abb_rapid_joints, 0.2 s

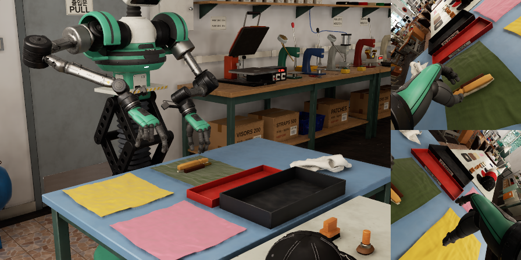R joints 38 82 -62 113 52 -37 35, 440 -335 147, 0 1 -100, 99 17 0, 96, tips 15 -11 123, 24 104 125, 6 105 126, -10 40 66, -21 39 61. L joints 37 12 -73 93 4 -78 69, 420 -75 76, 0 -2 -100, -100 8 0, 32, tips 15 -23 125, 24 -71 126, 6 -71 125, -10 -40 66, -21 -39 59. Torso joints 399. Base. Camera 1519 -1347 555, -64 73 -23, 76 65 -1
T_ROB_R: MoveAbsJ [37.9,82.1,-61.9,113.0,52.4,-37.2,35.5], vmax, fine, tool0;
T_ROB_R: g_MoveTo 96.0;
T_ROB_R: Set_thumb [15.3,-10.8,123.5];
T_ROB_R: Set_index [23.6,103.6,125.0];
T_ROB_R: Set_middle [6.1,104.7,125.7];
T_ROB_R: Set_ring [-10.0,40.2,66.2];
T_ROB_R: Set_little [-21.5,38.5,61.0];
T_ROB_L: MoveAbsJ [36.9,12.3,-72.5,93.4,4.4,-78.3,69.2], vmax, fine, tool0;
T_ROB_L: g_MoveTo 32.5;
T_ROB_L: Set_thumb [14.7,-23.1,124.9];
T_ROB_L: Set_index [23.6,-70.5,125.7];
T_ROB_L: Set_middle [6.2,-70.6,125.4];
T_ROB_L: Set_ring [-9.8,-40.4,65.7];
T_ROB_L: Set_little [-21.1,-39.4,59.2];
Set_torso [398.9];
Set_base [0.0,0.0,0.0];

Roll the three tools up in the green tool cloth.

T_ROB_R: MoveAbsJ [36.8,82.9,-62.1,115.4,48.6,-37.8,40.4], vmax, fine, tool0;
T_ROB_R: g_MoveTo 78.1;
T_ROB_R: Set_thumb [15.3,1.9,124.5];
T_ROB_R: Set_index [23.6,91.6,125.6];
T_ROB_R: Set_middle [6.1,92.9,125.7];
T_ROB_R: Set_ring [-9.8,40.3,65.9];
T_ROB_R: Set_little [-21.4,39.0,59.4];
T_ROB_L: MoveAbsJ [36.8,14.0,-72.4,95.0,5.1,-77.5,68.0], vmax, fine, tool0;
T_ROB_L: g_MoveTo 30.6;
T_ROB_L: Set_thumb [14.6,-24.3,124.9];
T_ROB_L: Set_index [23.6,-69.4,125.7];
T_ROB_L: Set_middle [6.2,-69.5,125.4];
T_ROB_L: Set_ring [-9.9,-40.4,65.8];
T_ROB_L: Set_little [-21.7,-39.5,58.8];
